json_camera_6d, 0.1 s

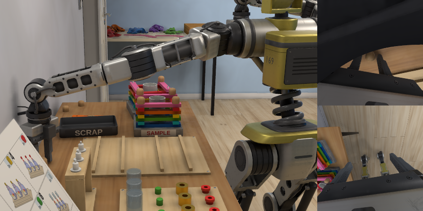R 333 -232 1768, -1 96 28, 97 -6 24, 110. L -337 159 1242, -1 96 28, 45 -25 86, 42. Base. Camera 509, 1 -96 -28
{"right": {"position": [0.333, -0.232, 1.768], "rotation": [-0.249, -0.272, 0.930, 0.969, -0.061, 0.241], "gripper": 0.110}, "left": {"position": [-0.337, 0.159, 1.242], "rotation": [-0.895, -0.133, 0.426, 0.446, -0.246, 0.860], "gripper": 0.042}, "base": [0.000, 0.000, 0.000]}

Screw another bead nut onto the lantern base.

{"right": {"position": [0.333, -0.232, 1.768], "rotation": [-0.249, -0.271, 0.930, 0.969, -0.061, 0.241], "gripper": 0.110}, "left": {"position": [-0.337, 0.159, 1.242], "rotation": [-0.895, -0.132, 0.426, 0.446, -0.245, 0.861], "gripper": 0.042}, "base": [0.000, 0.000, 0.000]}
